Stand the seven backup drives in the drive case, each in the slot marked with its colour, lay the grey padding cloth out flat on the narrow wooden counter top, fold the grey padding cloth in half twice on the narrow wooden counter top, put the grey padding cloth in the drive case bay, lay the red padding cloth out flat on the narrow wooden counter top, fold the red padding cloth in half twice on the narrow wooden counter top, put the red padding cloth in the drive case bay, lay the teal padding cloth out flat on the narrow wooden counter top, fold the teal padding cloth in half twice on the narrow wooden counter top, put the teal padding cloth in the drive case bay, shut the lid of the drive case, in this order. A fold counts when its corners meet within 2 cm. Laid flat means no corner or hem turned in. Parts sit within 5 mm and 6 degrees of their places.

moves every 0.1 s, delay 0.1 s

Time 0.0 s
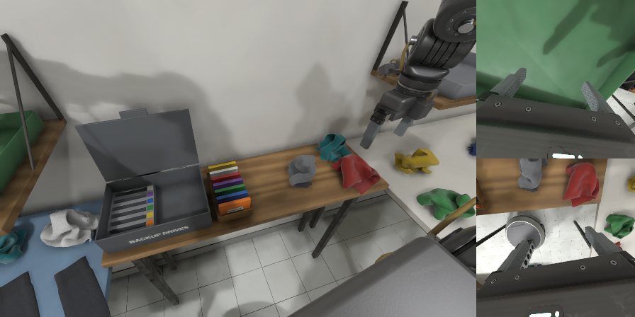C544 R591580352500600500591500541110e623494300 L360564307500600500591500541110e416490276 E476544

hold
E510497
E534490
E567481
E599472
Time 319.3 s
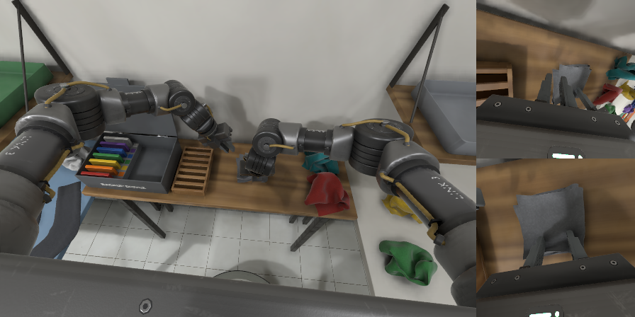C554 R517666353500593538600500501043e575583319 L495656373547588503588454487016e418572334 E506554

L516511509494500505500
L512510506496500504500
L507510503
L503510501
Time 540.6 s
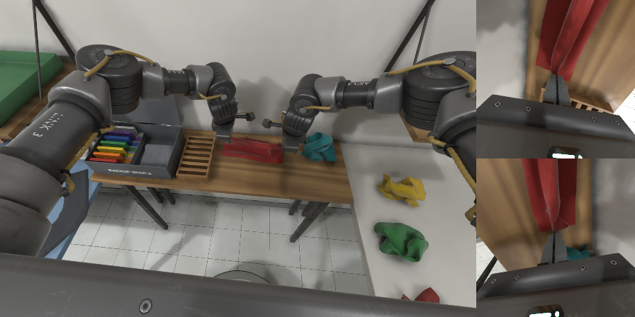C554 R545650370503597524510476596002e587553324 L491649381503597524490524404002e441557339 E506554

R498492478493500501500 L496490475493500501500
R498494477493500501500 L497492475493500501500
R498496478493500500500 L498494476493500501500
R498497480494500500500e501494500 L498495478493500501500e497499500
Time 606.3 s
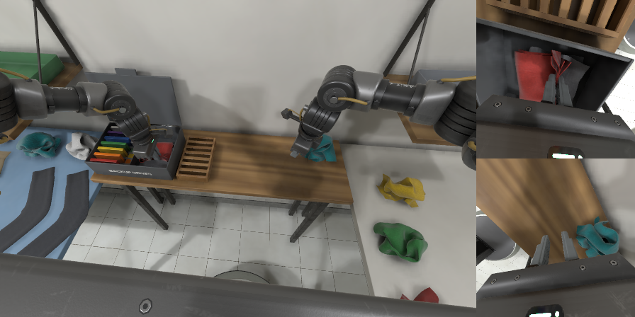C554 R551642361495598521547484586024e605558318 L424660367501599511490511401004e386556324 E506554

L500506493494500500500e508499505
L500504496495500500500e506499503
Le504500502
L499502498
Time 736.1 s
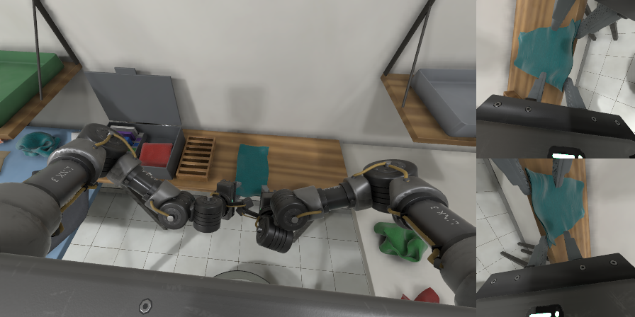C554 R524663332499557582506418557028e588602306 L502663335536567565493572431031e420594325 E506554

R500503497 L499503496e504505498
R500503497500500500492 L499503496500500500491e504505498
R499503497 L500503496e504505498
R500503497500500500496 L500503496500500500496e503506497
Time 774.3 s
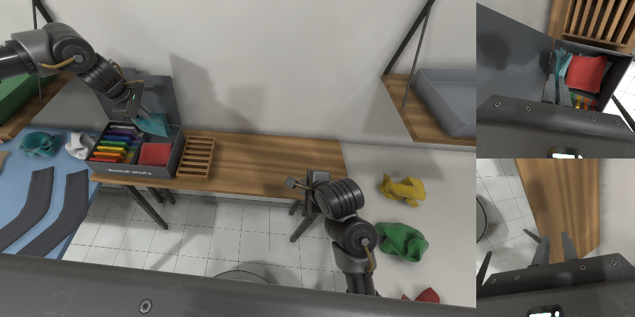C554 R553646329497582556508444582024e572643235 L424623385515593532491534406004e376545317 E506554

L501511499
L500515498
L500517497
L500517496
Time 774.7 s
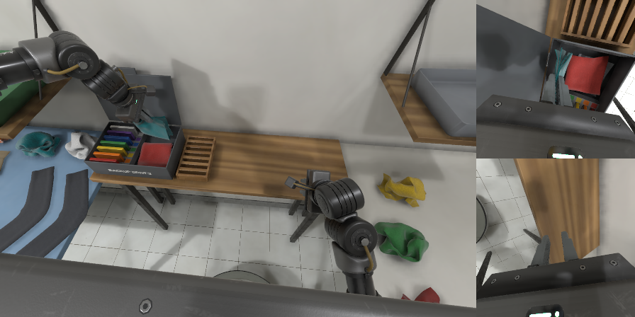C554 R553646329497582556508444582024e572643235 L424628385515593532490534406004e376547317 E506554

L501517495
L500516494
L500515493
L499514492
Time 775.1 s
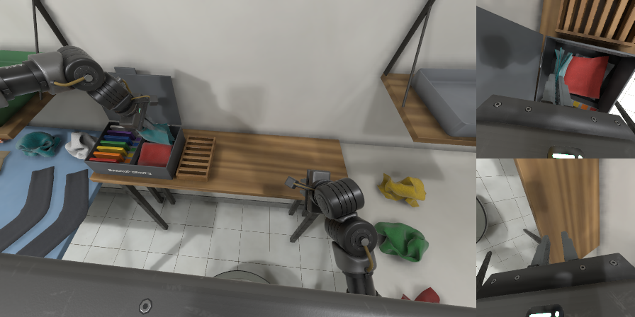C554 R553646329497582556508444582024e572643235 L424635383515593532490534406004e376551316 E506554

L499514491
L499513490499500499500
L499513490
L499513489498500500500
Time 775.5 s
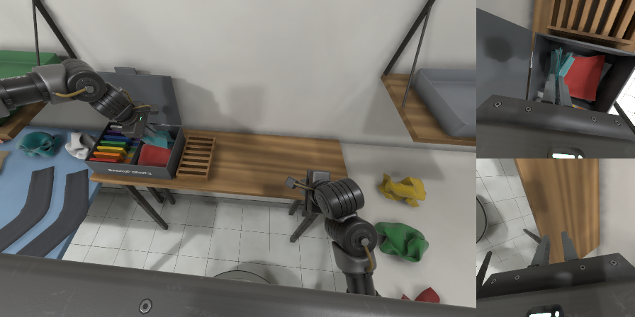C554 R553646329497582556508444582024e572643235 L424641379516594531491533406004e374555315 E506554

L499512489497500501500
L499512488496500501500
L500513488496500500500
L499513488495500500500
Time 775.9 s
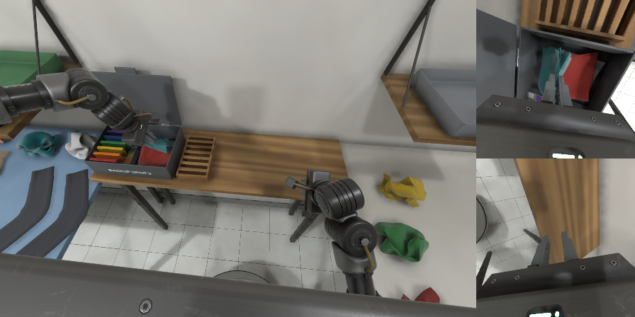C554 R553646329497582556508444582024e572643235 L423646375515595528490529405004e374556314 E506554

L499513489494500501500
L499513489494500501500
L499513489494500501500
L499512490494500501500
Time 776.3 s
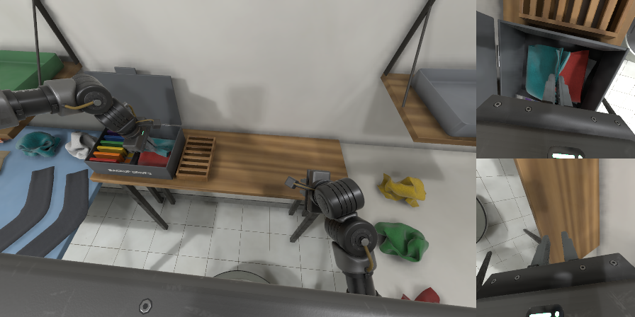C554 R553646329497582556508444582024e572643235 L423651370514597520490522403004e375558315 E506554

L499511490493500501500
L499511491493500500500
L499511492494500500500
L499510492495500501500
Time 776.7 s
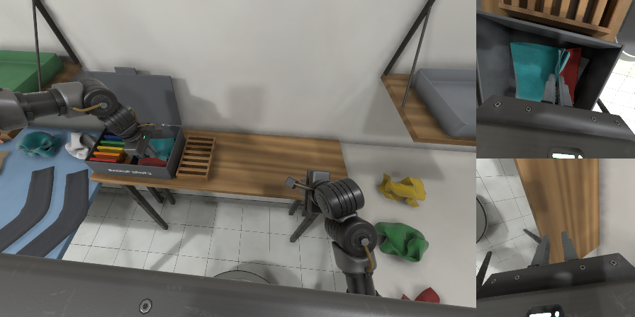C554 R553646329497582556508444582024e572643235 L423656366514598512490513401004e377560317 E506554

L500507494496500501500
L500504496
hold
L500500499
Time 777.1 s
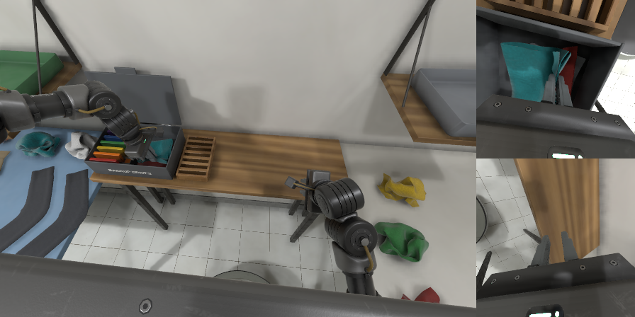C554 R553646329497582556508444582024e572643235 L422659364513599507490509401004e378562318 E506554

hold
hold
L500500500501500500500
L500500499502500500500e497497498
L499500498504500500500
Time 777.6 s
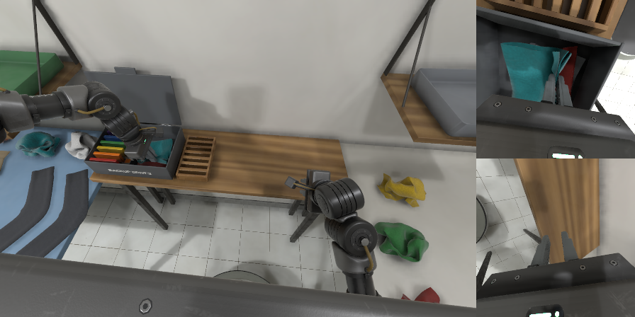C554 R553646329497582556508444582024e572643235 L422659364513599508490510401004e378562317 E506554

L499500498506500500500
L499501497507500500500
L500500498507500500500
L500500498505500500500
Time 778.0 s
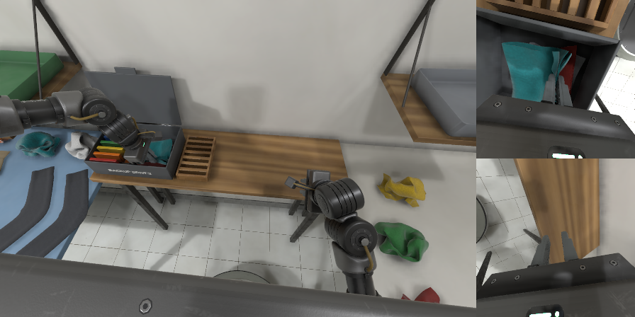C554 R553646329497582556508444582024e572643235 L422659363513598516490518402004e375562315 E506554

L500500499504500500500
hold
hold
hold
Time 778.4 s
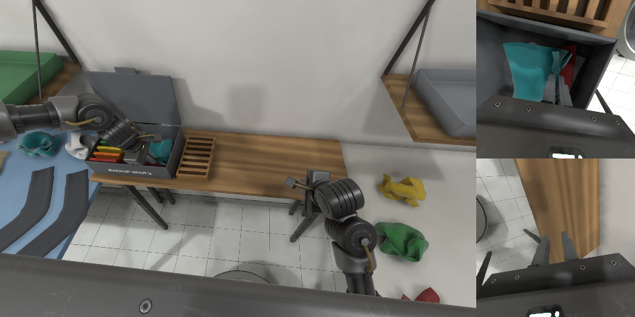C554 R553646329497582556508444582024e572643235 L422659363513597521490522403004e373562312 E506554

L500500499500500500510
L500500499499500500500
hold
L500499500499500500507
L500499500499500500500
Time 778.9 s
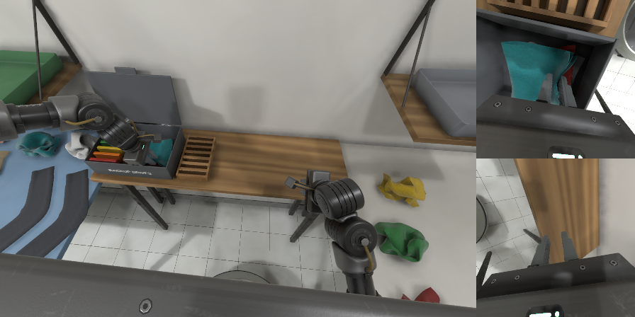C554 R553646329497582556508444582024e572643235 L422659363513597520490522403020e373562313 E506554

L500499500498500500503
L500499499498500501500
L500498498497500501500
L500495496496500501500
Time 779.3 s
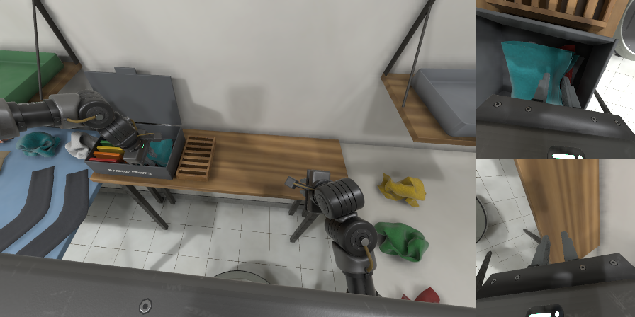C554 R553646329497582556508444582024e572643235 L422658363512598518490519402024e373562313 E506554

L499493496496500501503
L499491496496500502500
L500489495496500502500
L500487496496499502500
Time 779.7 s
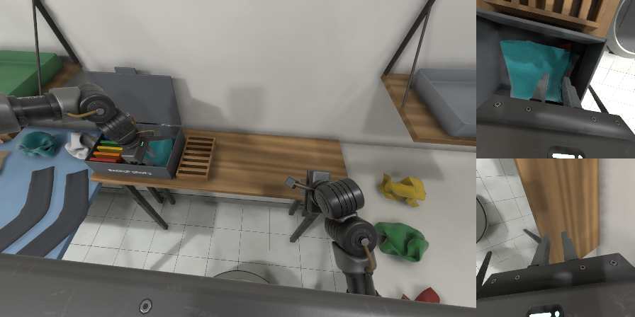C554 R553646329497582557508444582024e572643235 L422655361511599512490513401027e375560315 E506554

L500485497497500501503
L501483498499500501500
L500481498500500501503
L501477499501500501500
